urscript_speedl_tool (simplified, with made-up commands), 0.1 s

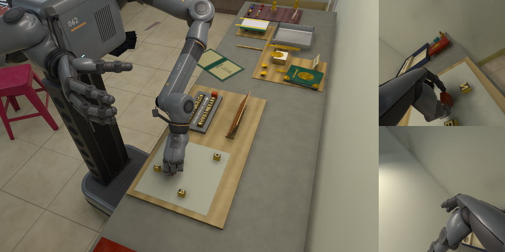R -149 327 421, 99 12 -11, -11 -4 -99, 96, tips 17 -13 122, 29 106 123, 6 107 125, -18 107 121. L -93 800 564, 0 100 0, 18 0 98, 18, tips 17 -22 124, 26 -70 125, 6 -44 75, -13 -40 66. Camera 849, -3 73 69, 100 5 0

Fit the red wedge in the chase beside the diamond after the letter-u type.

right: speedl(in_tool([0.000, 0.000, 0.000, 0.00, 0.00, 0.00]), a=5)
right: rq_move(0)
right: set_thumb([0.000, 0.000, 0.000])
right: set_index([0.000, 0.000, 0.000])
right: set_middle([0.000, 0.000, 0.000])
right: set_ring([0.000, 0.000, 0.000])
left: speedl(in_tool([0.000, -0.004, 0.004, 0.00, 0.00, 0.00]), a=5)
left: rq_move(206)
left: set_thumb([0.000, 0.000, 0.000])
left: set_index([0.000, 0.000, 0.000])
left: set_middle([0.000, 0.000, 0.000])
left: set_ring([0.000, 0.000, 0.000])
